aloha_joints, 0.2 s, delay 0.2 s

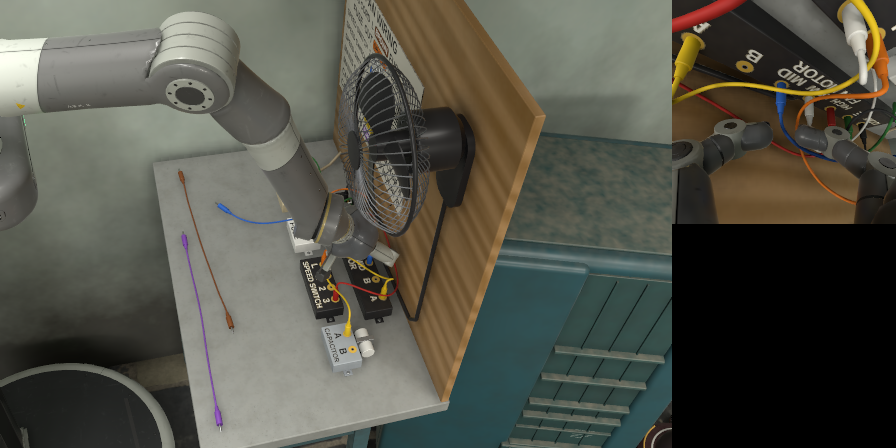R joints 29 70 15 92 98 21 108, 734 -79 82, 55 30 -78, -49 87 -1, 19, tips 0 -22 158, 30 134 148, 0 20 160, -30 125 157. Torso joints 959. Base. Camera 221 -960 1211, 30 61 -73, 92 -37 7
[0.506, 1.214, 0.256, 1.602, 1.719, 0.367, 1.881, 0.13, 0.000, -0.022, 0.158, 0.030, 0.134, 0.148, 0.000, 0.020, 0.160, -0.030, 0.125, 0.157, 0.959, 0.000, 0.000, 0.000]

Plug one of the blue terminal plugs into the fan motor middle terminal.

[0.471, 1.061, 0.245, 1.811, 1.854, 0.412, 1.736, 0.13, 0.000, -0.022, 0.158, 0.030, 0.125, 0.157, 0.000, 0.020, 0.160, -0.030, 0.125, 0.157, 0.959, 0.000, 0.000, 0.000]
